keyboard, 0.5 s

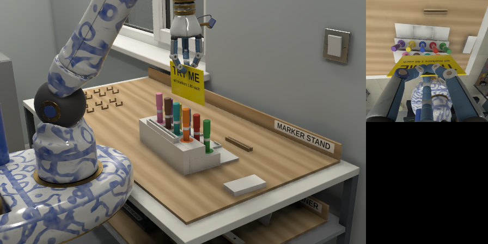R 6 341 1277, 3 100 -4, 7 -4 -100, 0, tips 0 -7 146, 6 3 146, -10 5 146. Base. Camera 612, -1 37 93, 100 2 0

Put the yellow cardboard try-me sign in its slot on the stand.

> a68 f37 s21 k1 e3 l1
